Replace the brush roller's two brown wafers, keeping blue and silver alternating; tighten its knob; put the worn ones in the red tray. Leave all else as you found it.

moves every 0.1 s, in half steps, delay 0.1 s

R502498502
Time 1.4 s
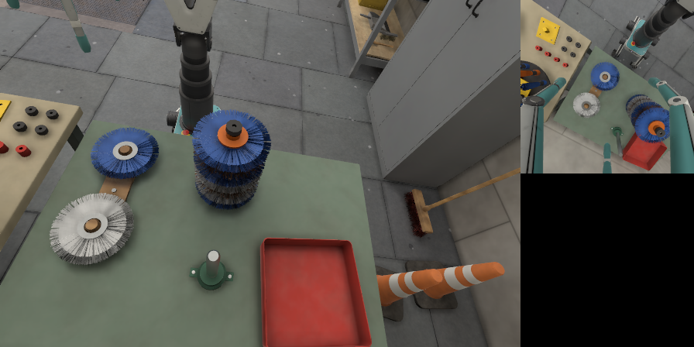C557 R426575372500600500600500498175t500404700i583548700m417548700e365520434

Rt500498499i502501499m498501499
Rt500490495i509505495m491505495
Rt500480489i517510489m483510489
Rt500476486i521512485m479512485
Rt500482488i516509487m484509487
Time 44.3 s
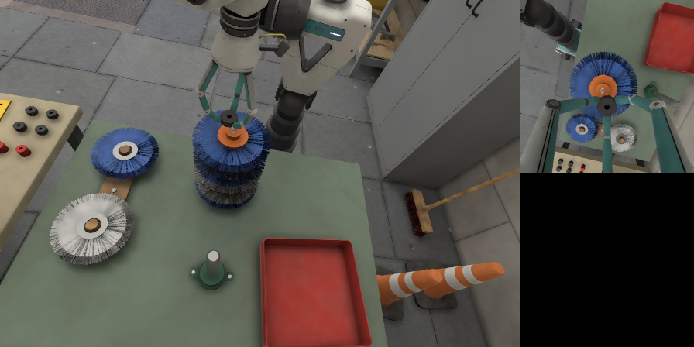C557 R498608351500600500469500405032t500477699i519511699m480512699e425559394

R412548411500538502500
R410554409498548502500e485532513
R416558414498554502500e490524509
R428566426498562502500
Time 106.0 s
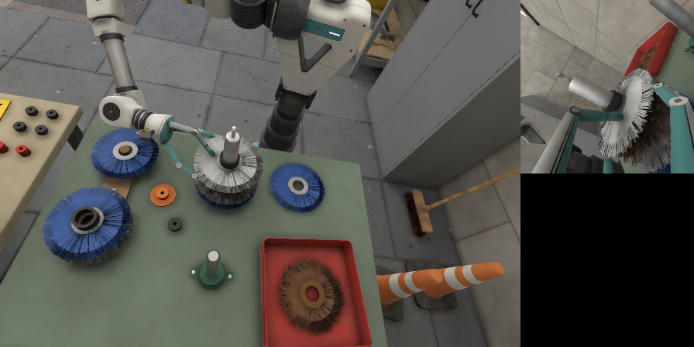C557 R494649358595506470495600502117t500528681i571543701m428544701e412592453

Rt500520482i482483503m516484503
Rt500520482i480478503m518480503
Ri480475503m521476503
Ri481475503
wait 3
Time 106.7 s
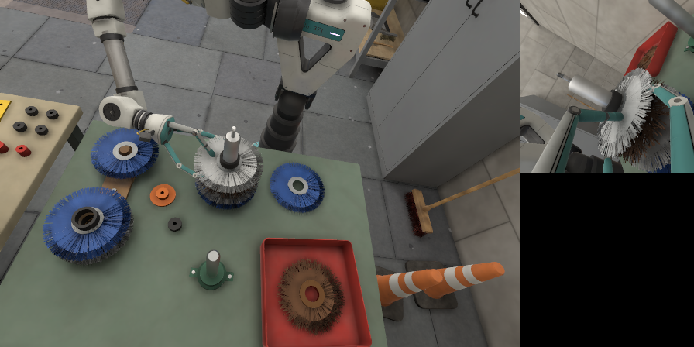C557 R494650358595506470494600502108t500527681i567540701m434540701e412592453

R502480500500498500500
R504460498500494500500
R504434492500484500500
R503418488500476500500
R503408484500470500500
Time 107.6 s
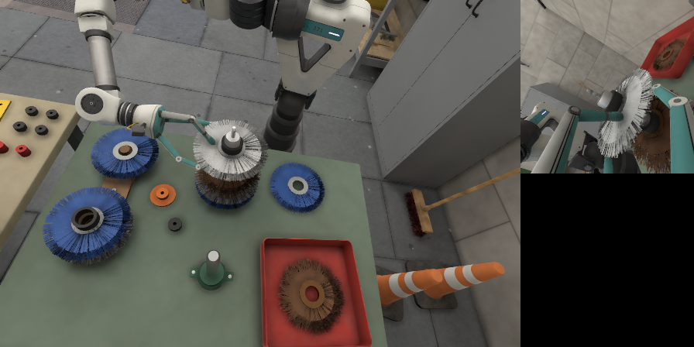C557 R494630356599507490493600501108t500527680i566540701m434541701e411592447

R505404484500466498500
R503404484500468498500
R497406482500472498500e502492430
R477418479500484498500
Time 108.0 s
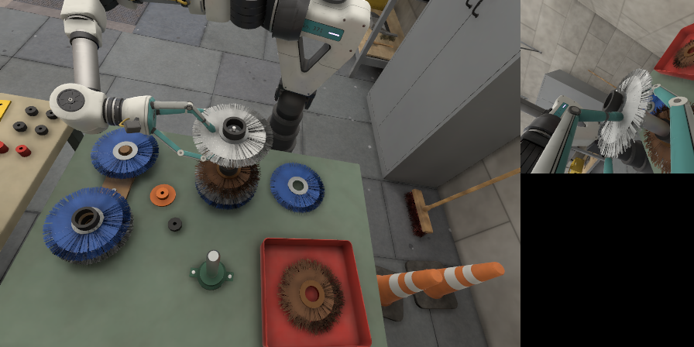C557 R495615354599507510493600500108t500527680i566540701m434541701e410593435

R457434476500500498500
R431456474498520500500
R413476474498536500500
R397492471498550500500
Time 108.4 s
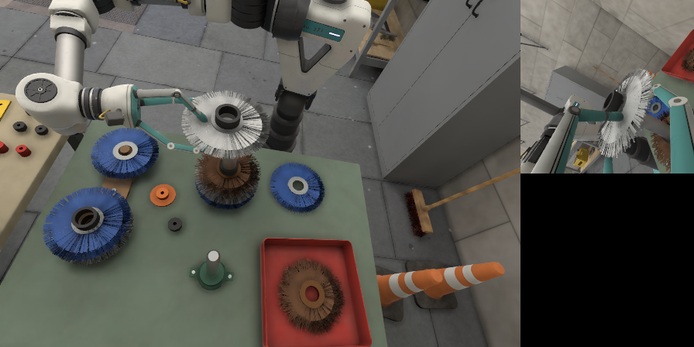C557 R488604350599507513493600499108t500527680i566540701m435541701e410591431

R391502468500556498500
R388516466500560498500
R388528466500560498500
R390550466500560500500
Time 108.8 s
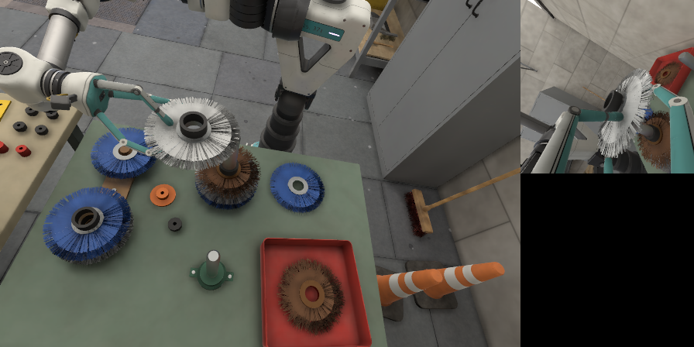C557 R470604343598506484494600501108t500527680i566540701m435541701e410590445

R392566466500558500500
R396580467500556500500
R400588467500556500500
R402590467500556500500
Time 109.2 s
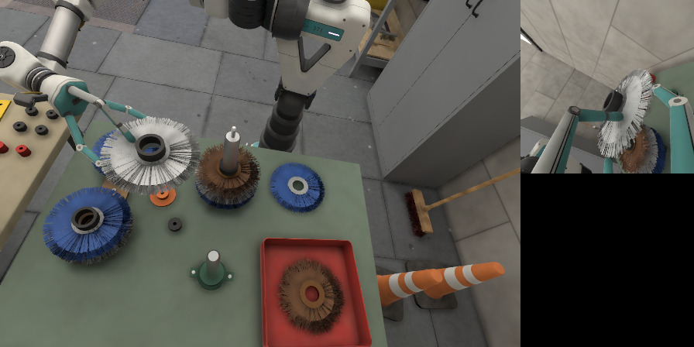C557 R451614335588506452495600503108t500527680i566540701m435541701e412588455

R403592469500554500500
R404592467500554500500
R404592467500554500500
R412592467500552500500
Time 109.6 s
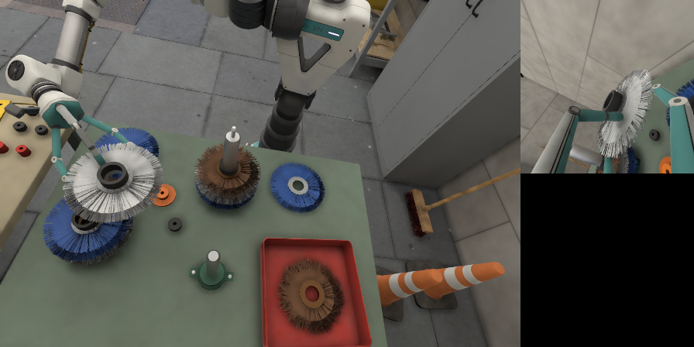C557 R433629327569506428496600504108t500527680i566540701m435541701e413588459

R421590470500548500500
R441590479500540500500
R463586486500530500500
R484574493500520500500
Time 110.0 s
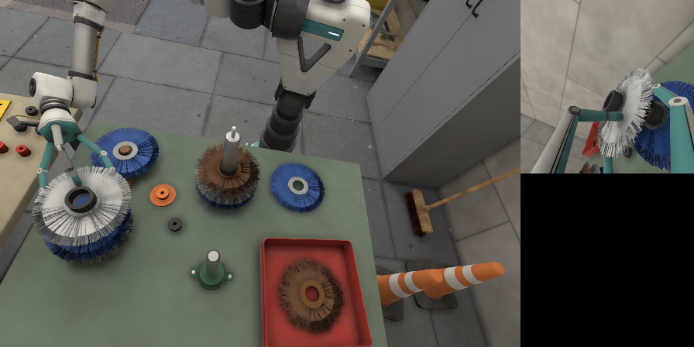C557 R417645321546506412497600505108t500527680i566540701m435541701e412590457

R496558498500512500500
R502534500
hold
hold
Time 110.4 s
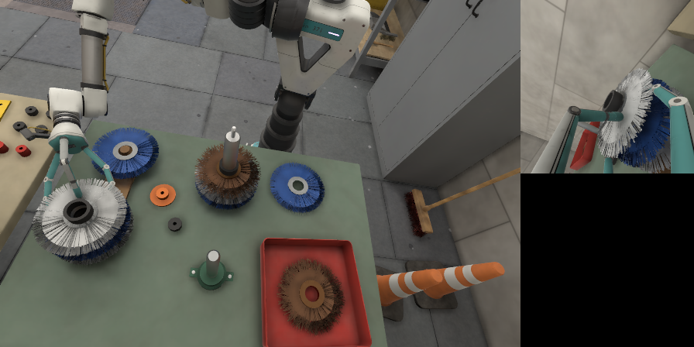C557 R414657320538506408498600505108t500527680i566540701m435541701e412592453

hold
hold
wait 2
R504492500
hold
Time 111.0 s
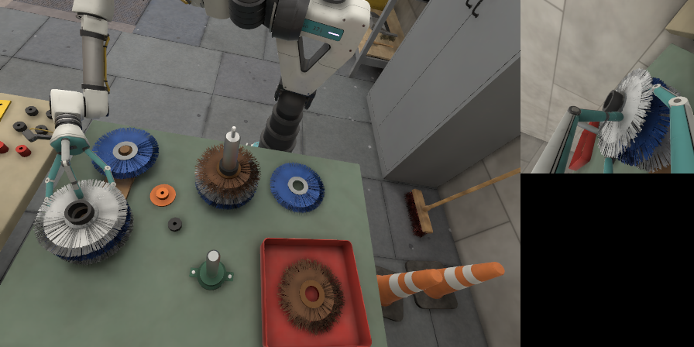C557 R414658320538506408498600506108t500527680i566540701m435541701e412592453

hold
hold
Rt500491506i507504500m493504500
Rt500476514i501501503m498501503
Rt500475514i498498504m502499504
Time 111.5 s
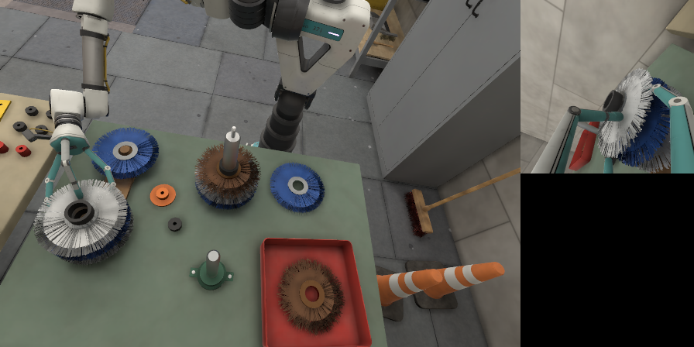C557 R414657319538506408498600506109t500526681i567541701m434542701e412592453

Rt500477511i498498503m502498503
Rt500499501i503499502m497500502
Rt500507497i510503499m490503499
Rt500510495i517507495m483507495
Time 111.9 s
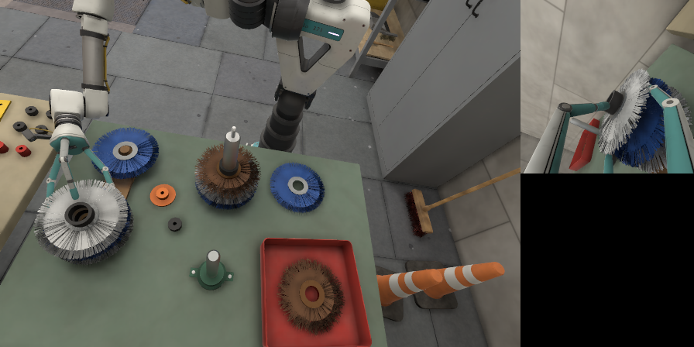C557 R414657320538506408498600505095t500499696i569542705m432543705e412592453

Rt500506497i524512490m476512489
Ri524514488m476513488
Ri516510491m486509492
Rt500501500i495498501m505497502
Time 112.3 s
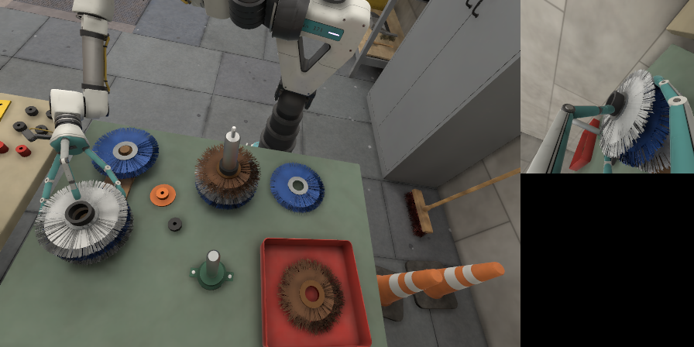C557 R414657320538506408498600505138t500510691i594554696m407555695e412592452

Rt500502500i486492507m513492507
Ri486491507m513491507
Rm507495503
Rt500501500
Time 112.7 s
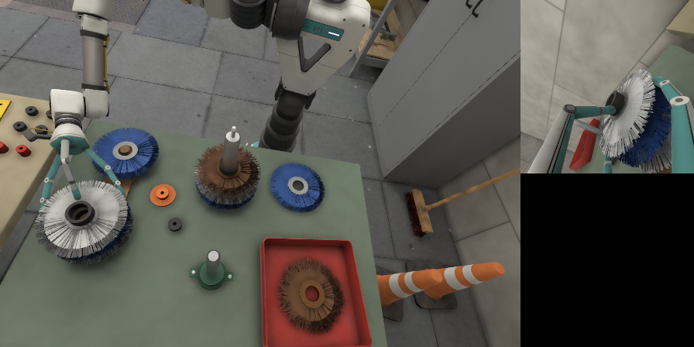C557 R414657320538506408498600505129t500512691i587551698m414551699e412592452

Ri498499500m501499500
R502498502m501498500
Ri499499500m500499500
Ri499498501
Ri500499501m500499501
Rm500500501
hold
Rm501500500
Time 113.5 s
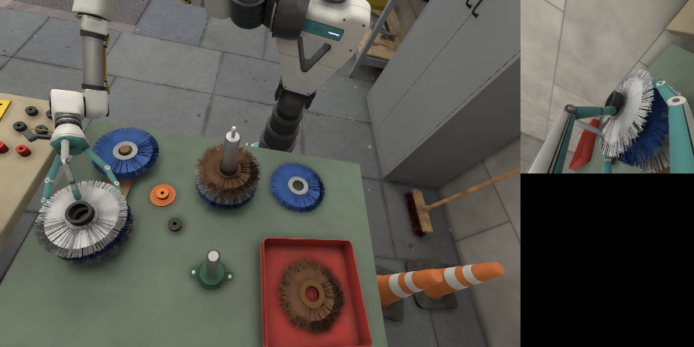C557 R414657320538506408498600505125t500513691i584548700m416549700e412592452

R499498510
R493502526
R483504549
R474504573
R470500585
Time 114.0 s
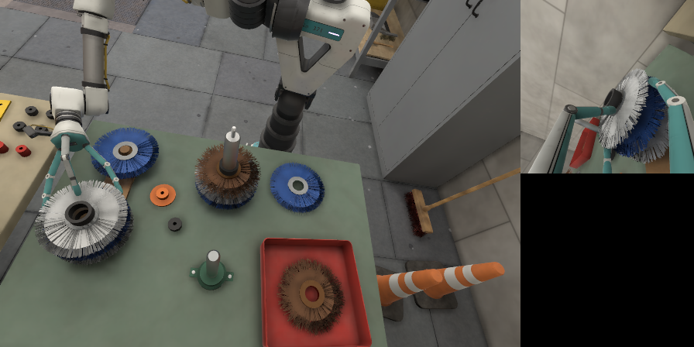C557 R412658324538506408498600505124t500513691i583548700m417548700e412592454

R474498583
R488496575500496502500
R511498565500492500500
R541498566500484500500
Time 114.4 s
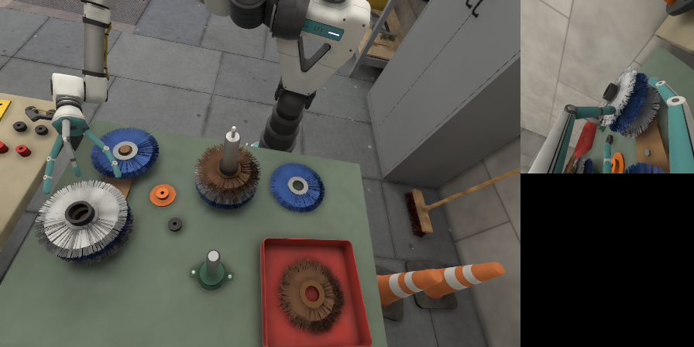C557 R408658337539506408497600505124t500513691i583548700m417548700e413588461

R568498574500476500500
R588498587500470500500
R601496595500466500500
R607498600500462500500
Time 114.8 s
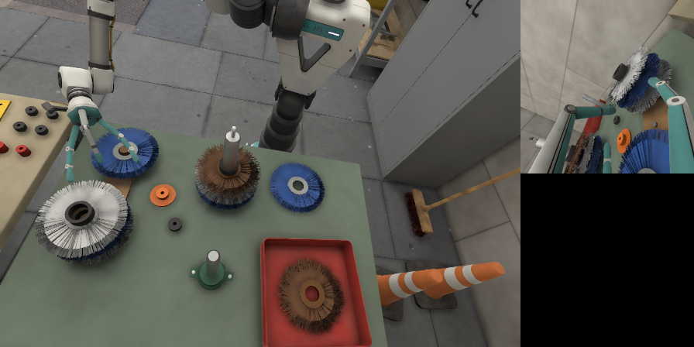C557 R420659350550506414497600505124t500513691i583548700m417548700e414585465

R611498600500460500500e509488524
R618498586500456500500
R625496566500452500500
R634498535500446500500
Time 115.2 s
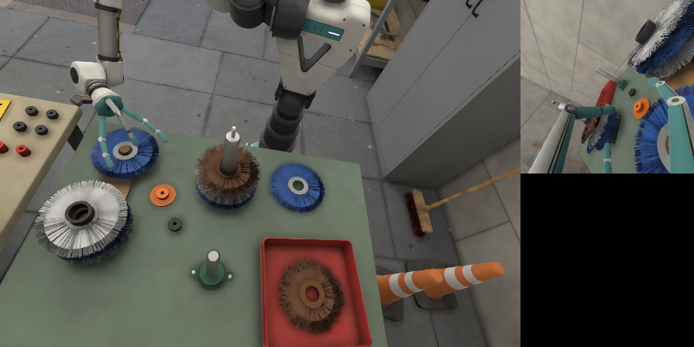C557 R439659366568506427495600505124t500513691i583548700m417548700e416582471

R640500499500442500500
R642498471500440500500
R641498453500442500500
R631498451500452500500
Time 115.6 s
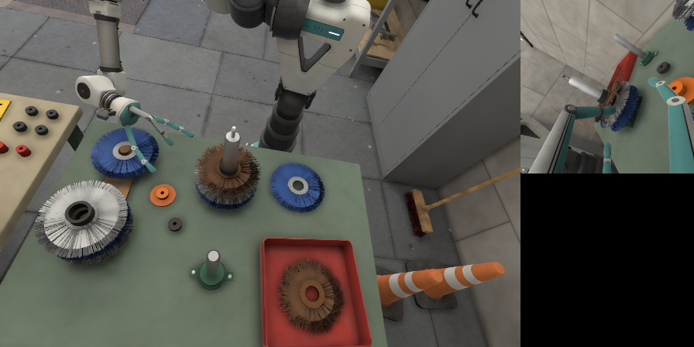C557 R463659368588506452495600503124t500513691i583548700m417548700e414585465

R614498458500468500500
R598496467
R588496472
R579498476500498500500
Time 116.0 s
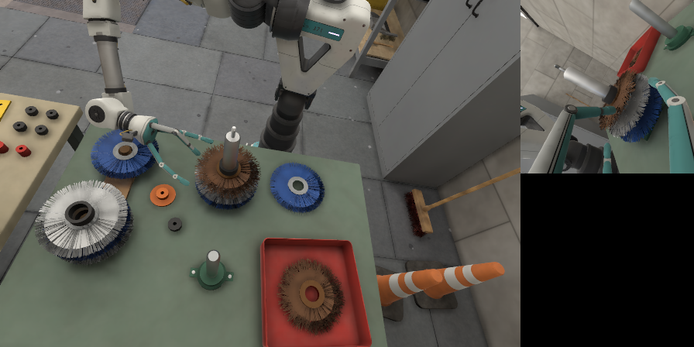C557 R482659362595506469494600502124t500513691i583548700m417548700e412593453

R569498479
R553498485
hold
hold
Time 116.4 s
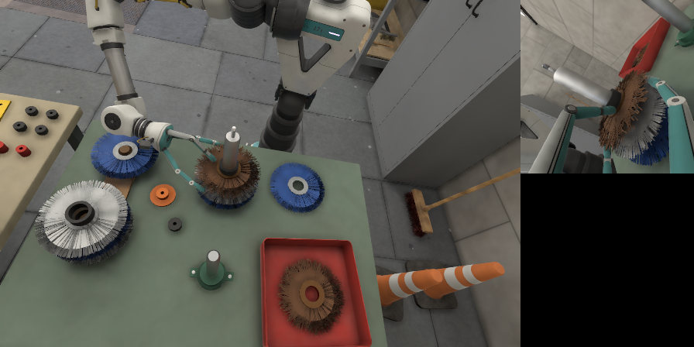C557 R493659359595506470495600502124t500513691i583548700m417548700e411595449

hold
hold
Rt500513491i498499498m504497499
Rt500523484i491495501m510494502
Rt500523484i489494502m512493502
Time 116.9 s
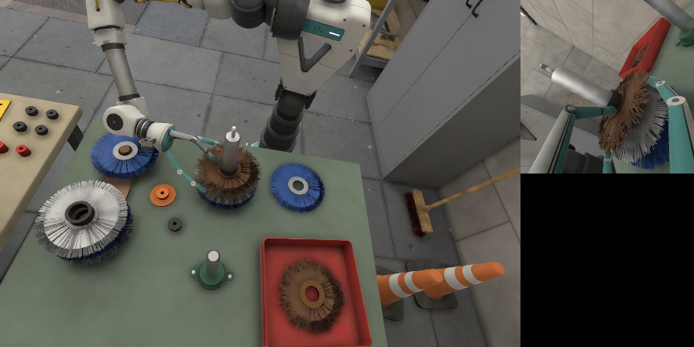C557 R494659358595506470495600502124t500516689i582547700m418548700e411596449

Rt500521482i486492502m513492502
R502500502500500502500t500520482i484490503m515490503
Rt500520482i486489503m513489503
Rt500519484i494490503m506490503
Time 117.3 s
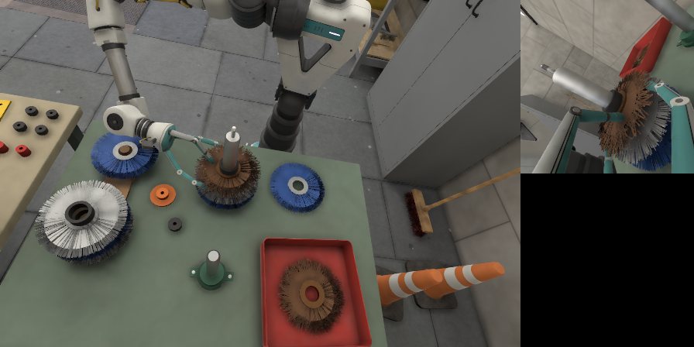C557 R494658358595506470495600502119t500529679i571545700m429545700e411596449

Ri498491502m503490502
Rt500518485i500491502m501490502
Ri500491501m501490501
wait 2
R502484500500498502500
R504464498500496502500
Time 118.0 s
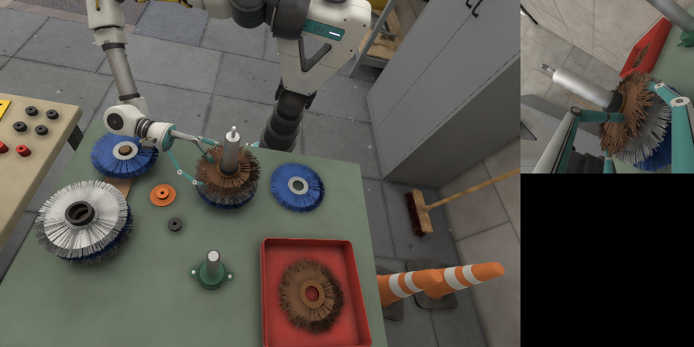C557 R494658358595506470495600502120t500530679i572545700m428545700e411596449

R504440494500488500500
R503420490500480500500
R503410486500474500500
R503406486500472500500
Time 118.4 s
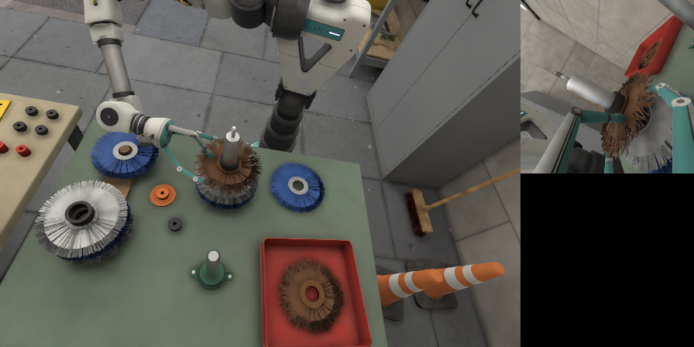C557 R495649357597506477494600501123t500531678i573547700m428547699e411594449

R503406486500472500500
R503406486500472500500
R503406486500472500500
R503406486500472498500e496496452
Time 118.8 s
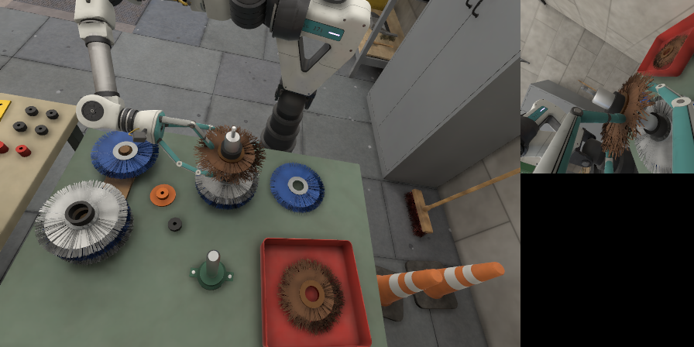C557 R495634356600507493493600501124t500532678i573547699m427547699e411594445

R503404486500472498500e499498450
R505404486500472498500e499496444
R505406486500474500500
R501408486498476500500
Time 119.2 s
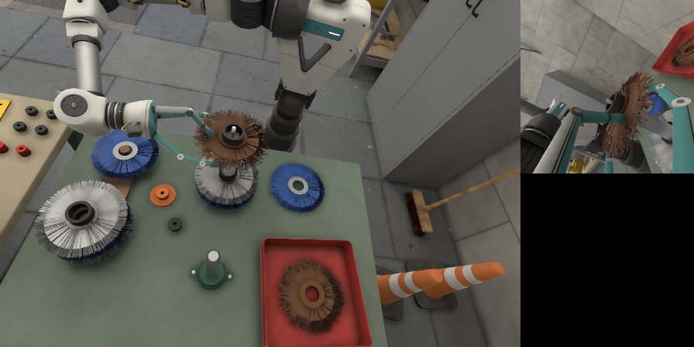C557 R495618355599506509494600500124t500532678i573547699m428547699e410594437

R485414483
R467424480500496498500
R445448479500512498500
R425468476500528498500
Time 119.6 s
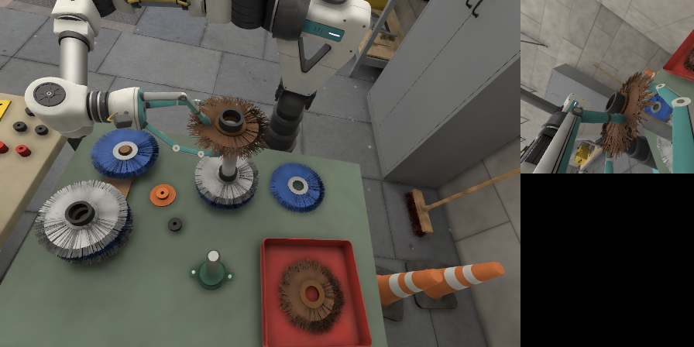C557 R491605352598507516493600499124t500532678i573547699m428547699e411593430

R407486473500544500500
R395496471500554500500
R389506468500558500500
R388518466500558500500
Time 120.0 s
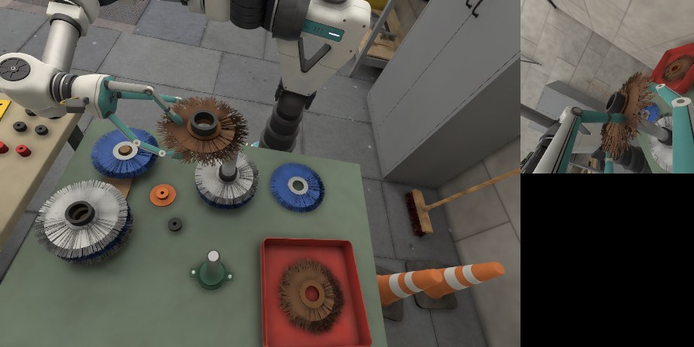C557 R476603345599506492494600501124t500532678i573547699m428547699e410591440

R388532466500558500500
R388546466500560500500
R390560466500560500500
R392570466500560500500
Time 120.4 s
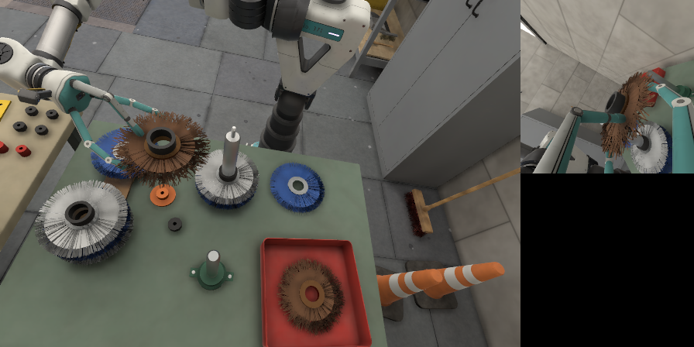C557 R456609337591506460494600503124t500532678i573547699m428547699e411589452

R394576465500558500500
R396578463500558500500
R396578463500558500500
R398578465500558500500
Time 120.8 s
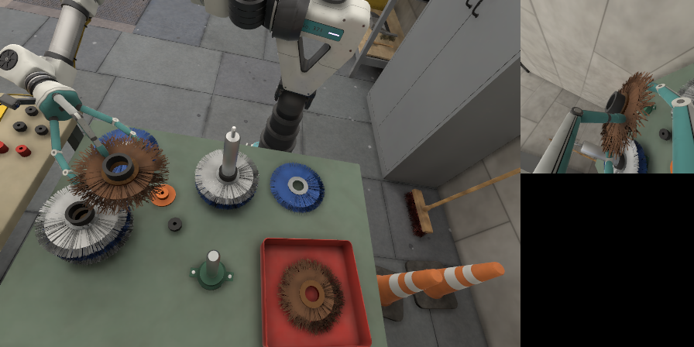C557 R436621329573506432496600504124t500532678i573547699m428547699e413587459

R406578467500556500500
R415578470500552502500
R437582477502542502500
R461582484502532500500
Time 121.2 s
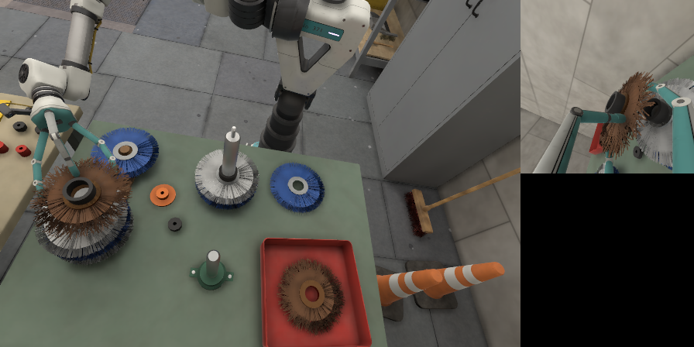C557 R419635322549505413497600504124t500532678i573547699m428547699e413587461

R480572493502520500500
R494556498500512500500
R502534500
hold
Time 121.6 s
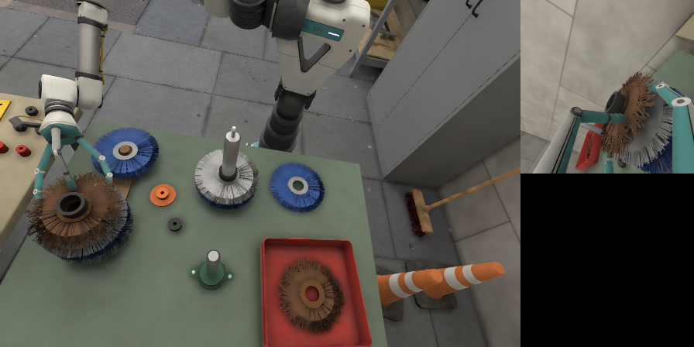C557 R414647320539506408498600506124t500532678i573547699m428547699e412589458

hold
hold
hold
Rt500477515i502502502m498502502
Rt500476515i499500503m501500503
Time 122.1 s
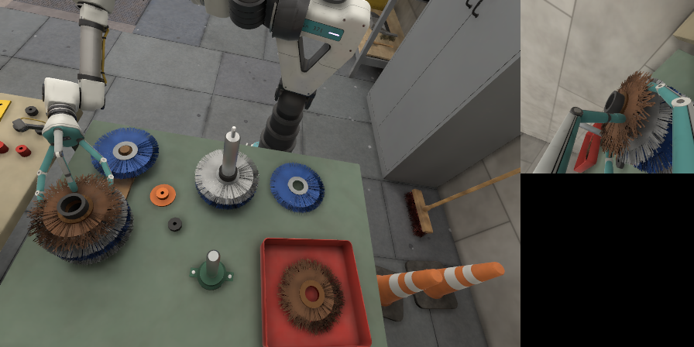C557 R414648320538506408498600505123t500532678i573547699m428547699e412589457

Rt500476514i497500503m503499503
Rt500487506i506504499m494504499
Rt500501500i511506497m489506497
Rt500506498i510505497m491505498
